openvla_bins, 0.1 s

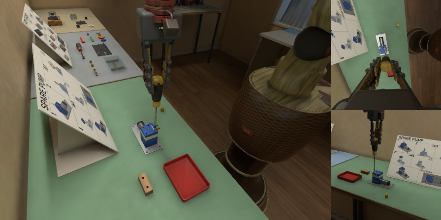R -24 -77 486, -6 75 65, 94 -18 30, 31. Camera 533, 6 -75 -66

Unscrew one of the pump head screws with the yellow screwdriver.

128 128 128 126 148 146 0
